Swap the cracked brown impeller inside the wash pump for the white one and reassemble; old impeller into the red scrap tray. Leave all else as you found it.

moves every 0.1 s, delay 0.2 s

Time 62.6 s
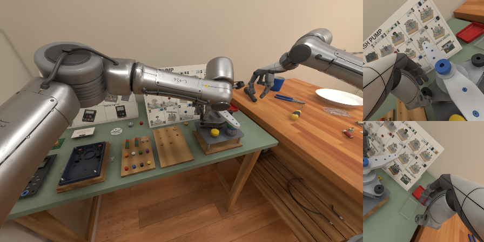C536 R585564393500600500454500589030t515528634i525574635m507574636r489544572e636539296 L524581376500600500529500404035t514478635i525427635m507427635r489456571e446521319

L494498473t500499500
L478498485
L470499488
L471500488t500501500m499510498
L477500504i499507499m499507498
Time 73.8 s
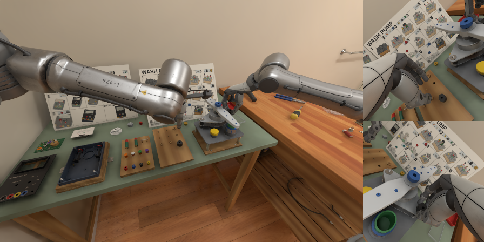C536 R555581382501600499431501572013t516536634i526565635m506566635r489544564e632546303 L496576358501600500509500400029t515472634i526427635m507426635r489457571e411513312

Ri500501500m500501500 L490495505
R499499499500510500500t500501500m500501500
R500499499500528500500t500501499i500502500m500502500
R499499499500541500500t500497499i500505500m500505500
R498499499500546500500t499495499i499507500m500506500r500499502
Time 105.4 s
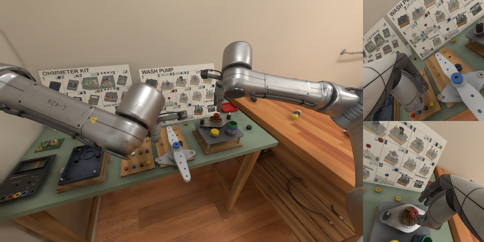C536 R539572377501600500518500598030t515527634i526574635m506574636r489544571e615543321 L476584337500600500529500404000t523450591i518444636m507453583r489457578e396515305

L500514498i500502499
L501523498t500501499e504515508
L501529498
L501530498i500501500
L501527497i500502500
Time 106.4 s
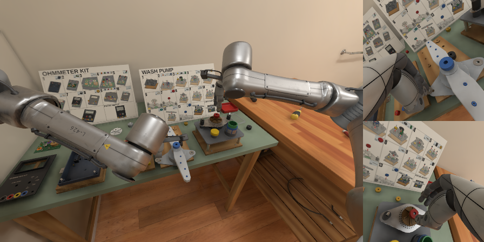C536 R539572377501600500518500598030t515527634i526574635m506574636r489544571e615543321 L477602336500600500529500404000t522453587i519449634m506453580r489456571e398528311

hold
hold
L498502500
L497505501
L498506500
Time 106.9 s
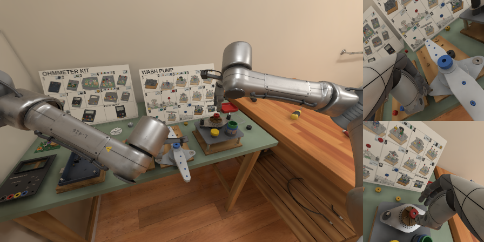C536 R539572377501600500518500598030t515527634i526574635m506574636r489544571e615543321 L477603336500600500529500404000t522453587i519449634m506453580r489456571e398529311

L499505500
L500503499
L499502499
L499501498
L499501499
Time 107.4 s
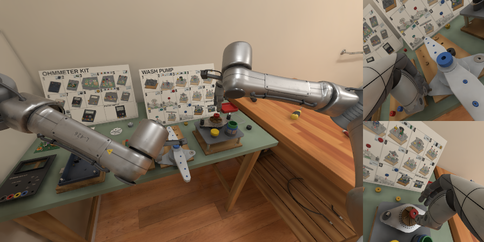C536 R539572377501600500518500598030t515527634i526574635m506574636r489544571e615543321 L476606337500600500529500404000t522453587i519449634m506453580r489456571e398532312

Li499499500
hold
hold
hold
L501500498
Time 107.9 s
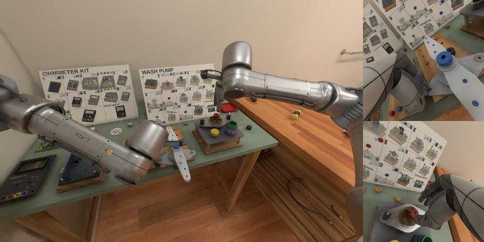C536 R539572378501600500518500598030t515527634i526574635m506574636r489544571e615543321 L476607337500600500529500404000t522453587i519450634m506453580r489456571e398532312

Li499497501
L503500498e505496501
L503500498i499496501e505496501
L504500498i499496501e505499502
L503500498i499496501e504502502
L503500498i499495502e504502502
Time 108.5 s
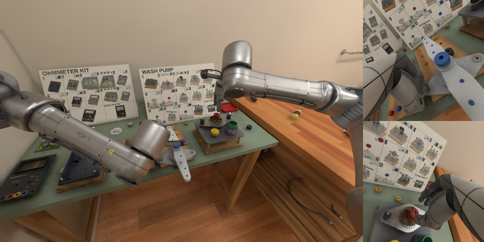C536 R539571378501600500518500598030t515527634i526574635m506574636r489544571e615543321 L477606337500600500529500404000t522453587i519450634m506453580r489456571e399530312

L503500498e504502502
Le503504502
hold
Li499497501
hold
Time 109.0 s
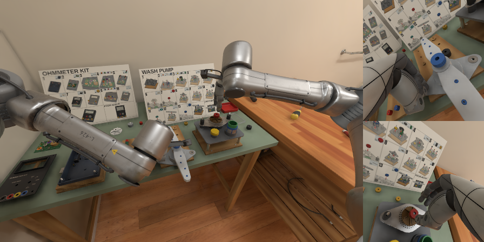C536 R539571378501600500518500598030t515527634i526574635m506574636r489544571e615543321 L479606336500600500530500404000t522453587i518447635m506453580r489456571e401531313

Li500499500
hold
hold
L499499499500500500500i500501500
L499497499i499500500
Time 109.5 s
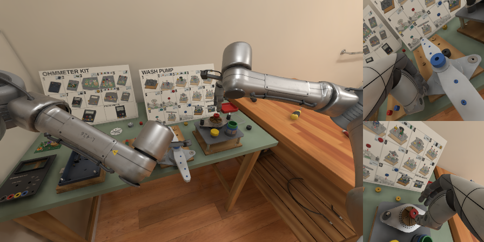C536 R539572378501600500518500598030t515527634i526574635m506574636r489544571e615543321 L479607336500600500530500404000t522453587i518447635m506453580r489456571e401531313

L496493498i500502500
L492490498i500501500
L486493498i500499500
L483498498
L484501498i500499500
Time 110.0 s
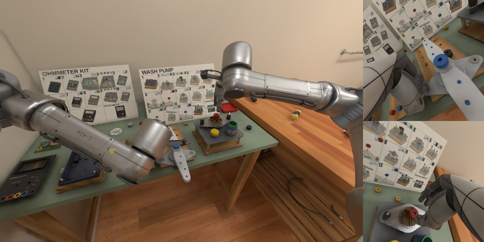C536 R539572377500600500518500598030t515527634i526574635m506574636r489544571e615543320 L478605336500600500529500404000t522453587i519448634m506453580r489456571e399530312

L488502499i500498501
L494502499i500498501
hold
hold
hold
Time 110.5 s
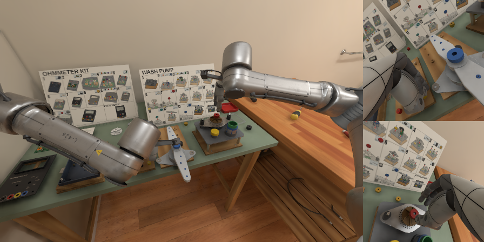C536 R539572377501600500518500598030t515527634i526574635m506574636r489544571e615543321 L472605336500600500529500404000t522453587i519450634m506453580r489456571e393530309

L499501501
L499503504
L500504503
L501504500
L502502498
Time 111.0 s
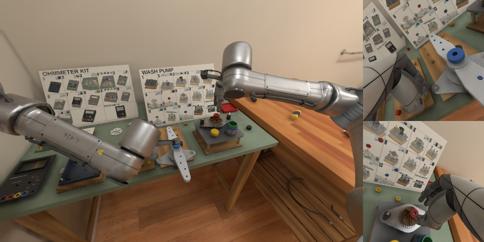C536 R539572377501600500518500598030t515527634i526574635m506574636r489544571e615543321 L471606337500600500530500404000t522453587i519449634m506453580r489456571e393531309

L502500498
L503499498
L503499498
L503499499
L503499499
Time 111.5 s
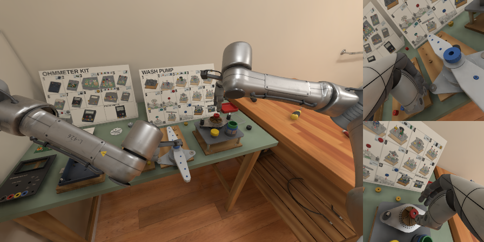C536 R539572377501600500518500598030t515527634i526574635m506574636r489544571e615543321 L473607337500600500530500404000t522453587i519449634m506453580r489456571e394532310

hold
L501500498
Le501498500
hold
L499499499i499499500
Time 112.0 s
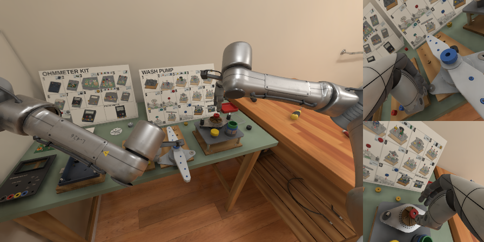C536 R539572377501600500518500598030t515527634i526574635m506574636r489544571e615543321 L474607337500600500530500404000t522453587i519449634m506453580r489456571e396532311

hold
hold
Li500501500
Li500501500
hold
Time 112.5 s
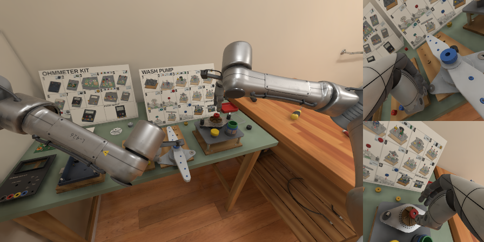C536 R539572377501600500518500598030t515527634i526574635m506574636r489544571e615543321 L474607337500600500530500404000t522453587i519448634m506453580r489456571e396531311

Li500499500
hold
L499499499
L498499500i500498501
L497499497
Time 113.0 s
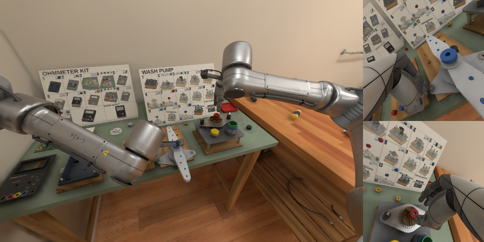C536 R539572377501600500518500598030t515527634i526574635m506574636r489544571e615543321 L474607337500600500530500404000t522453587i519451634m506453580r489456571e396531311

L497499494
L499499494
L501500497
L502500498
L503500499
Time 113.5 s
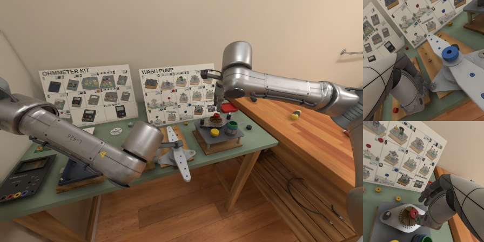C536 R539572377501600500518500598030t515527634i526574635m506574636r489544571e615543321 L473607335500600500530500404000t522453587i519449634m506453580r489456571e395531310

L503499498
L502499499
L501499499
hold
hold
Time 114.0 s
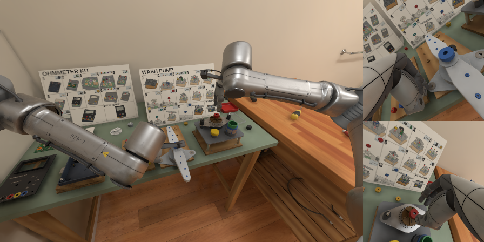C536 R539572377501600500518500598030t515527634i526574635m506574636r489544571e615543321 L475607335500600500530500404000t522453587i519449634m506453580r489456571e397531311

L499498499
L499495499
L499485498
L499473498
L500462499500502501500
L502459500499504502500e499467489
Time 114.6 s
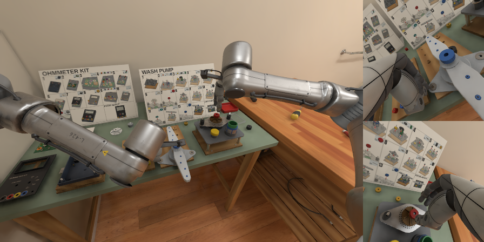C536 R539572377501600500518500598030t515527634i526574635m506574636r489544571e615543321 L475604335500600500530500404000t522453587i519449634m506453580r489456571e396530310

L512463503499506502500
L524471506498507503500
L535483509498509503500
L541493511498510503500
L543499511499510503500
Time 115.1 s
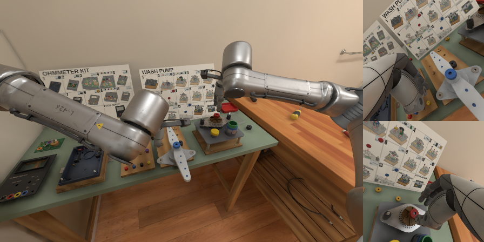C536 R539571378501600500518500598030t515527634i526574635m506574636r489544571e615543321 L480587337497600499522499402000t522453587i519449634m506453580r489456571e400516308

L543500511499509503500e541500514
L543500511499509503500
L541503511499509503500
L530517508499508502500
L518530505500507501500
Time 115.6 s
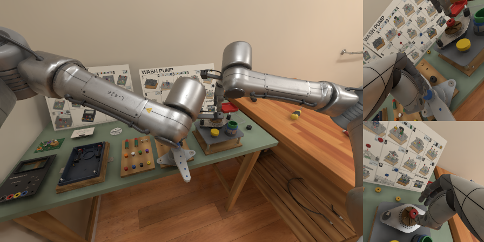C536 R539572377501600500518500598030t515527634i526574635m506574636r489544571e615543321 L499585342491600496507497400000t522453587i519449634m506453580r489456571e420514314

L506536501500505500500
L500532499e504522507
L498526498e502517505
L498518498501500500500
L498509498
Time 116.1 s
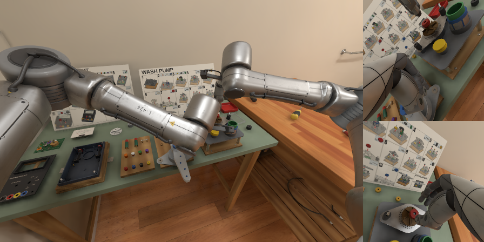C536 R538572377501600500518500598030t515527634i526574635m506574636r489544571e615543321 L510598345487599495495495400000t522453587i519449634m506453580r489456571e429523319

hold
L499499499
hold
hold
L499503498
L499506498
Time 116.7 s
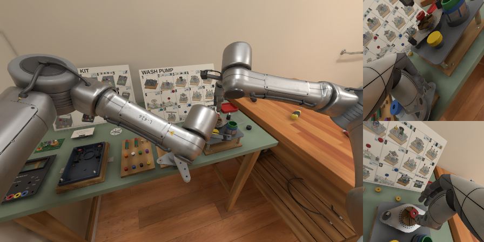C536 R538572377501600500518500598030t515527634i526574635m506574636r489544571e615543321 L510604345487599496495496400000t522453587i519449634m506453580r489456571e429527320

L499506498
L500504499
L500503499
L499502499
L499501499
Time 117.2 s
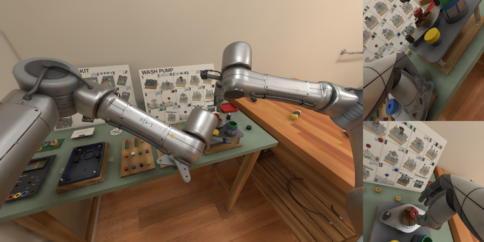C536 R538572377501600500518500598030t515527634i526574635m506574636r489544571e615543321 L510606345487599496495495400000t522453587i519449634m506453580r489456571e429528320

L500501500i499499500
L501500500
L501500500
hold
hold
hold
